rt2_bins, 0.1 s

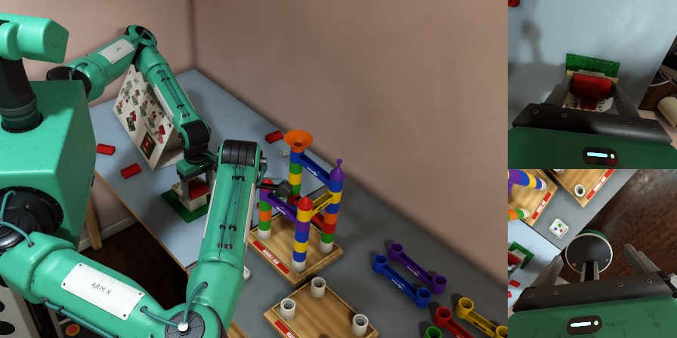R 484 -130 369, 0 0 -100, 0 -100 0, 110. L 382 318 92, -1 0 -100, -83 -56 1, 74. Base. Camera 436 -921 1234, 7 75 -65, 100 -8 2

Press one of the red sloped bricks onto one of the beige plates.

0 128 128 128 128 128 128 0 129 128 129 128 128 128 83 128 128 128
